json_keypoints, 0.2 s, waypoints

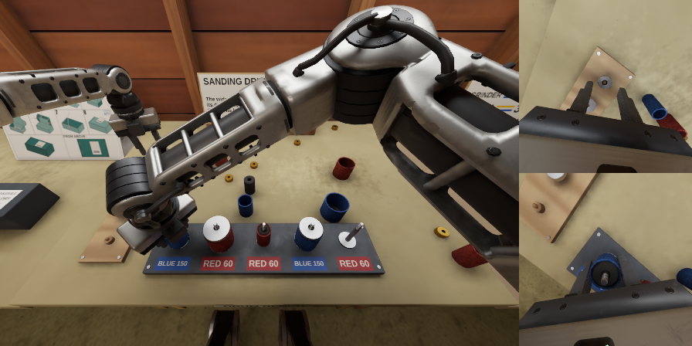R 284 191 890, 16 20 -97, 79 -61 0, 44. L 561 349 902, 0 0 -100, 38 -92 0, 45. Base. Head 0 47. Camera 120 0 1260, 68 0 -73, 0 -100 0
{"right": {"points": [265.8, 166.4, 1006.0, 259.1, 210.3, 890.0, 309.7, 171.5, 890.0]}, "left": {"points": [561.3, 349.1, 1022.5, 573.6, 318.8, 902.6, 548.7, 378.6, 902.4]}, "base": [0.0, 0.0, 0.000], "head": [0.000, 0.820]}

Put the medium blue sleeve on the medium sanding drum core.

{"right": {"points": [265.9, 166.2, 1002.3, 254.6, 213.8, 886.4, 314.7, 167.7, 886.4]}, "left": {"points": [561.1, 348.7, 1022.2, 573.5, 318.5, 902.3, 548.6, 378.4, 902.1]}}
